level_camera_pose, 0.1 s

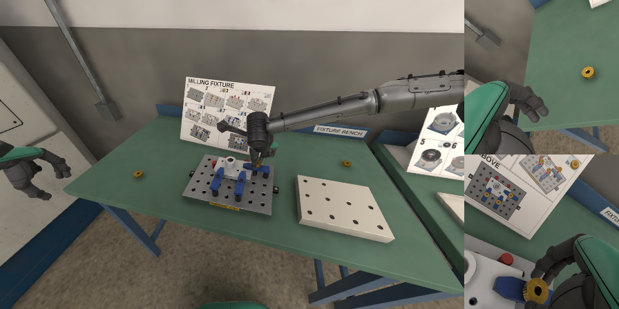R 89 382 397, 0 100 -1, 43 1 90, 24, tips 15 26 124, 24 64 125, 6 64 125, -10 43 56, -22 42 51. L -430 300 235, 0 100 1, 20 0 -98, 50, tips 15 -15 125, 23 -79 126, 6 -79 125, -10 -40 66, -21 -39 60. Base. Head -2 35. Camera 471, 0 66 75, 100 0 0
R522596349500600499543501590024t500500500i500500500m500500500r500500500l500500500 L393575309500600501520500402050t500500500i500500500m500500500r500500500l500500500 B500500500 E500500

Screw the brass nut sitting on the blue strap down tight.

R523596350500600499581500559009t502528490i498487496m499487495 L393575309500600500520500402050m500499500
